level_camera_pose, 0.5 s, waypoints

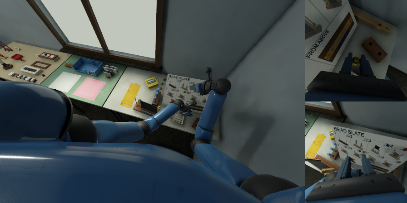R 278 541 425, -14 79 60, 97 0 23, 33. L 321 803 346, 63 78 2, 3 0 -100, 25. Base. Camera 868, 0 87 50, 100 0 0
R570635356486579560597500523033 L580701337563578502503500400025 B500500500

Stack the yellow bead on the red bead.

R569635356 L558665323563578502503500400020
